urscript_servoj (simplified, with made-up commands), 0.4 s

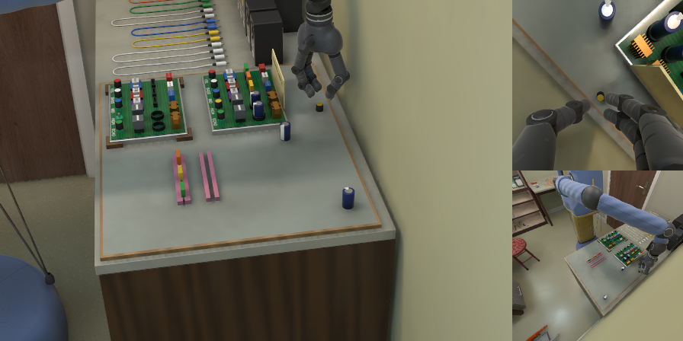R joints 102 0 -121 49 -71 27 -2, 1010 30 72, 4 1 -100, -81 59 -3, 21, tips 0 -23 177, 15 21 178, -15 21 178. Torso joints 607. Base. Camera 878 -1715 1112, -1 81 -59, 100 0 -3
servoj([1.7811, -0.0041, -2.1139, 0.8589, -1.2426, 0.4748, -0.0401])
rq_move(219)
set_thumb([0.000, -0.023, 0.177])
set_index([0.015, 0.021, 0.178])
set_middle([-0.015, 0.021, 0.178])
set_torso([0.607])
set_base([0.000, 0.000, 0.0000])

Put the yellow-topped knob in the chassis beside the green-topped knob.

servoj([1.7771, -0.0034, -2.1130, 0.8610, -1.2399, 0.4708, -0.0378])
